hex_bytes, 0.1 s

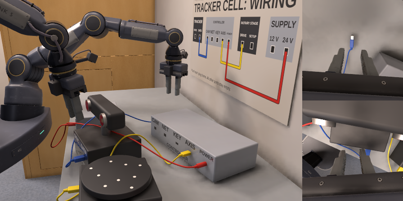R -213 261 690, 12 99 12, 70 0 -72, 27. L 91 295 1049, 0 100 1, 75 0 -66, 33. Base. Camera 415, 0 30 95, 100 0 0

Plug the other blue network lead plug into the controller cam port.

800800800800800800C177F77F88B4800800800B37800800800
